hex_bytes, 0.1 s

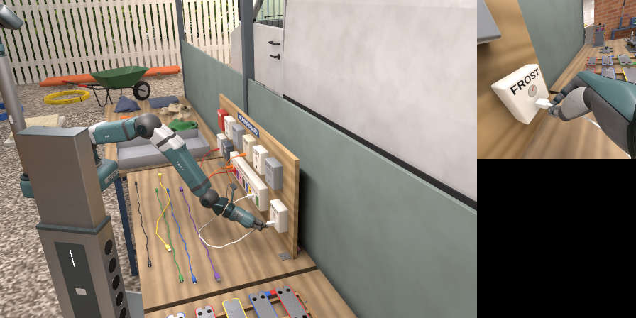R 65 841 1271, 74 59 32, 40 -2 -91, 0, tips 13 40 123, 16 53 126, 6 44 63. Base. Camera 964, -2 40 92, 100 4 0

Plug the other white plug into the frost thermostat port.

800800800800800800FFF8008008008008008008008008007FE8007FD
